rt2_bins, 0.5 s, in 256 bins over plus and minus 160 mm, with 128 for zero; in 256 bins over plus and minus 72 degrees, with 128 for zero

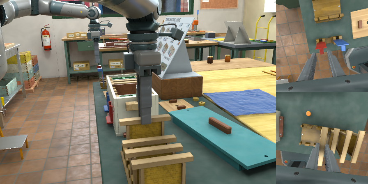R 465 -385 151, 0 0 -100, -15 -99 0, 16. L 537 532 144, 0 0 -100, -16 -99 0, 36. Base. Camera 253 -933 393, 32 90 -29, 94 -35 -3

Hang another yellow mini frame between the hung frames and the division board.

0 133 152 209 128 128 128 234 128 128 128 128 128 128 184 128 128 128
